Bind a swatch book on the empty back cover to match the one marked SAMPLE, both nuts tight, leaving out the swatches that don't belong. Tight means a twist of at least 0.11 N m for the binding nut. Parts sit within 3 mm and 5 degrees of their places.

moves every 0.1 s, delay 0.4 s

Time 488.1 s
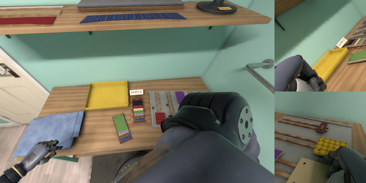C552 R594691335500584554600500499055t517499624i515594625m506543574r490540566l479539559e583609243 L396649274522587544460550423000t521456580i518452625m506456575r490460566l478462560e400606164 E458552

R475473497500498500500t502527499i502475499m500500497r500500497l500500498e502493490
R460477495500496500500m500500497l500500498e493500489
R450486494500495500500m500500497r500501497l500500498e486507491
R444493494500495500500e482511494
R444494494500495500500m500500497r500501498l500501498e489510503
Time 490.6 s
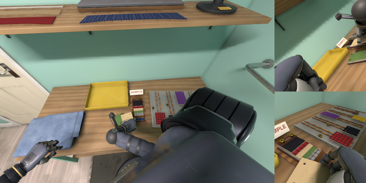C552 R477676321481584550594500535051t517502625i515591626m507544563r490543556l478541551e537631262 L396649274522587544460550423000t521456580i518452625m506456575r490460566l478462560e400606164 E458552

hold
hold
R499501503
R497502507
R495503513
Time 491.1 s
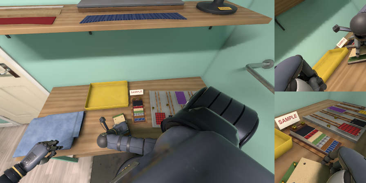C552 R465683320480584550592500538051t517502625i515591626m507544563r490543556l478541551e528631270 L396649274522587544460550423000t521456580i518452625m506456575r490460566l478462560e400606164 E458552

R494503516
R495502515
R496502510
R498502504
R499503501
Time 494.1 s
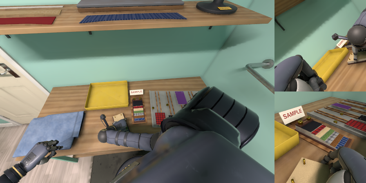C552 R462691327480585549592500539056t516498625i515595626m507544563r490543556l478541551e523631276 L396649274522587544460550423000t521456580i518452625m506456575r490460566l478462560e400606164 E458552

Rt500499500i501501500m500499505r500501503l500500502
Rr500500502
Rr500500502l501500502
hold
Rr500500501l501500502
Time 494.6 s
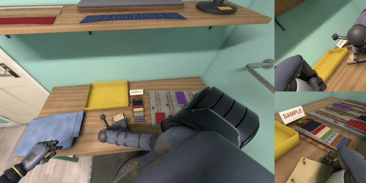C552 R462691327480585549592500539066t515492624i514602625m507544572r490541562l478540556e523631276 L396649274522587544460550423000t521456580i518452625m506456575r490460566l478462560e400606164 E458552

Rr500499501
hold
Rr500499501
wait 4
R500498500
R500491500
R502482500t500503501i500497501
R511471501500501500500t500507502i500493502
R523464502500503500500t500502501i500497501
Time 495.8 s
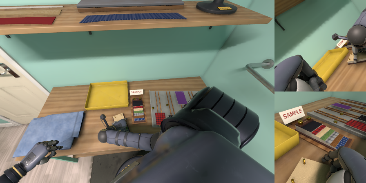C552 R462691327480585549592500539066t515491624i515602625m507543574r490540566l479539559e523631276 L396649274522587544460550423000t521456580i518452625m506456575r490460566l478462560e400606164 E458552

R537468503500505500500t500508501i500492501r500500499e534501501
R549477504501506500500t500516502i500484502m500500497r500500497l500500498
R555487504501508500500t501526501i501475501
R556494504500509500500m500500497r500500497l501500497
R556498504500509499500t500510499i500490500m500500497r500500497
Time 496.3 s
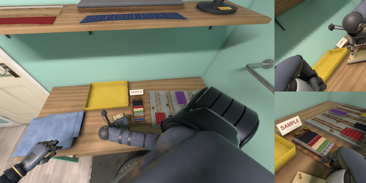C552 R469677327481585549593500536060t515495625i515598626m507543574r490540566l479539559e529631276 L396649274522587544460550423000t521456580i518452625m506456575r490460566l478462560e400606164 E458552

R556500504500509499500t499476498i499525498m500500504r500500502l500500502e536492484
R556501504500509500500r500501504l500499503e532491474
R557502504500509500500e529490471
R556505503500509500500r500500502e527489477
R554510504500509499500l500500501e521489476
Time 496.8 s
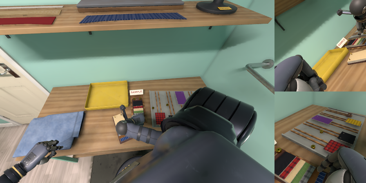C552 R498672330488585552597500522023t516521627i516573628m507543569r490540562l479540556e551630273 L396649274522587544460550423000t521456580i518452625m506456575r490460566l478462560e400606164 E458552

R552517504501508499500t500499499e518489480
R547521503501507499500e518489488
R536519502500505500500
R523514501
R511507501500501500500
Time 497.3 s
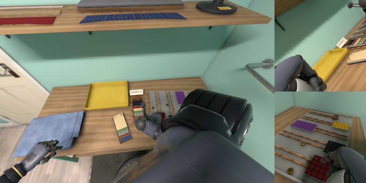C552 R528676332496585553600500506061t515495625i515599626m507543575r490540566l479539559e566624260 L395649274522587544460550423000t521456580i518452625m506456575r490460566l478462560e400606164 E458552

hold
hold
hold
R499504500
R499510500500501500500
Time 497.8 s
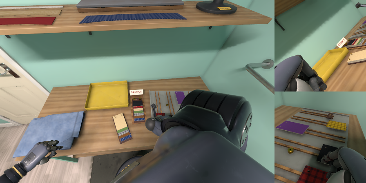C552 R542683333500585553600500500061t515495624i515599626m507543575r490540566l479539560e573620256 L395649274522587544460550423000t521456580i518452625m506456575r490460566l478462560e400606164 E458552

R500515500
R500517499
R500515499
R500511500
R500506500
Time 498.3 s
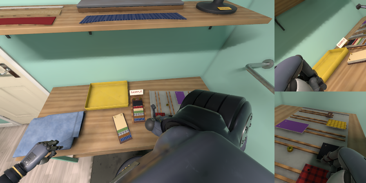C552 R542686333500585553600500500061t515495624i515599626m507543575r490540566l479539560e572621256 L395649274522587544460550423000t521456580i518452625m506456575r490460566l478462560e400606164 E458552

hold
hold
Rt499506500i500497499
Rt499512500i500489499
Rt499507501
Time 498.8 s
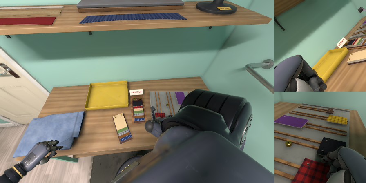C552 R542692333500585553600500499061t516495624i515599626m507543575r490540566l479539560e569622257 L396649274522587544460550423000t521456580i518452625m506456575r490460566l478462560e400606164 E458552

Rt498507500i499493500
Rt498507500i499494501m500500499r500500499
Rt499518500i500484501m500500497r500500497l500501498
Rt500528499i501474500l501500497
Rt500530498i501471498m500500497r500500497l501501497
R501501500i502470498m500500497r500500497l501501497
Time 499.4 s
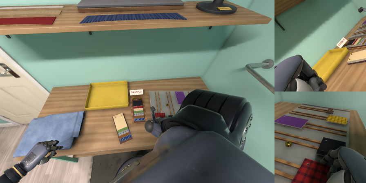C552 R542691333500585553600500499052t517500624i516592625m507543575r490540566l479539560e569622257 L396649274522587544460550423000t521456580i518452625m506456575r490460566l478462560e400606164 E458552

R501494500m500500497r500500497e504499502
R499484500m500500497r500500497l500500498e506498501
R489471499500499500500t501529498m500500497r500500497l500500498e504498499
R477463497500497500500
R464465495500495500500t502529498m500500497r500501497l500501498
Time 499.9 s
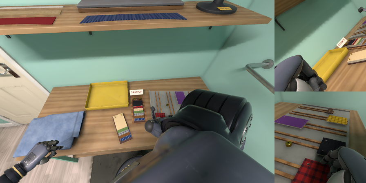C552 R542691333500585553600500499050t517503624i515592625m507543570r490540562l479540556e569622257 L396649274522587544460550423000t521456580i518452625m506456575r490460566l478462560e400606164 E458552

R454473494500494500500
R447484493500492500500e474512507
R445493493500491500500t503529498m500501498r500501499l500501499e471512509
R445498493500491500500e468512509
R445500493500491500500e466511507
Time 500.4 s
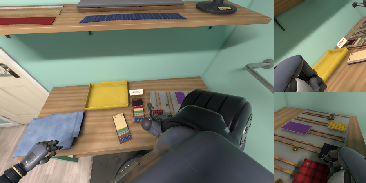C552 R533677332498585553600500504050t515503624i516592625m507543566r490540558l479540553e569622257 L395649274522587544460550423000t521456580i518452625m506456575r490460566l478462560e400606164 E458552

R445500493500491500500i501471498m500501499r499501499l500500499e465509507
R445502492500491500500e464507507
R445506493500491500500e464505506
R447512493500491501500e464504506
R449517493500492501500e466503513
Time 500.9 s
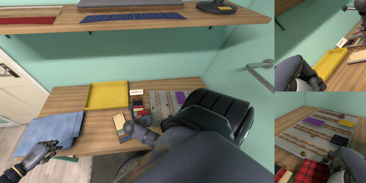C552 R504672328490585552598500519050t516503624i516592625m507544563r490541557l478542551e553628260 L396649274522587544460550423000t521456580i518452625m506456575r490460566l478462560e400606164 E458552

R454521493500494501500e470501524
R467518496500496500500e478500525
R480514498499497500500e486499514
R491507499
hold
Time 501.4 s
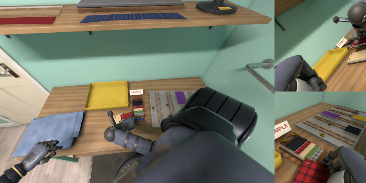C552 R475677324482585550594500534051t517503625i515592625m507545562r490542556l478542551e534631265 L396649274522587544460550423000t521456580i518452625m506456575r490460566l478462560e400606164 E458552

R500500499
hold
Rt500529498r500501500
R499501503500499500500
R498501507
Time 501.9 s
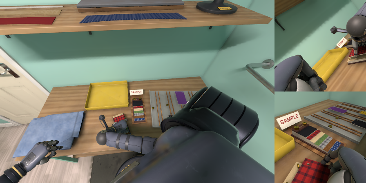C552 R464683322480585549593500538051t517503625i515592625m507545562r490542556l478542551e526631271 L396649274522587544460550423000t521456580i518452625m506456575r490460566l478462560e400606164 E458552

R495502512
R493503515
R494503513500499500500
R496501510
R499502505
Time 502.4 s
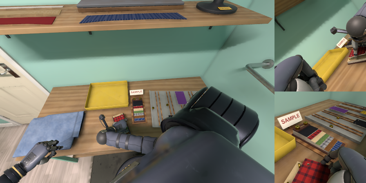C552 R464684324480585549592500539051t516503624i515592625m507545562r490543556l478542551e526631272 L396649274522587544460550423000t521456580i518452625m506456575r490460566l478462560e400606164 E458552

R500503501
R500503499
R500503500
R500504500
R500504500
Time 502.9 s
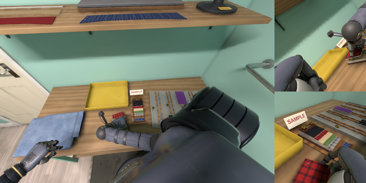C552 R461685329479585549592500540051t516503624i515592625m507545562r490543556l478542551e523631275 L396649274522587544460550423000t521456580i518452625m506456575r490460566l478462560e400606164 E458552

R500502500
hold
hold
R500503500e501500505
R500505500e501500508
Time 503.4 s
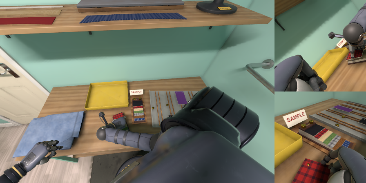C552 R461687329479585549592500539051t516503624i515592625m507545562r490543556l478542551e522630275 L396649274522587544460550423000t521456580i518452625m506456575r490460566l478462560e400606164 E458552

R501504500
hold
hold
R500500500
hold
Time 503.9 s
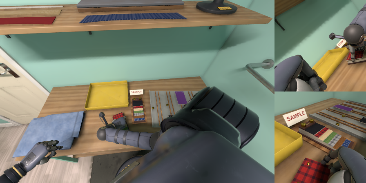C552 R461688329479585549592500540051t516503624i515592625m507545562r490543556l478542551e522630277 L396649274522587544460550423000t521456580i518452625m506456575r490460566l478462560e400606164 E458552

R500502500
R500504500t501522499i502478500
Rt500507500i500492500
R500501500t500499500i500501500
Rt500498500i500502500
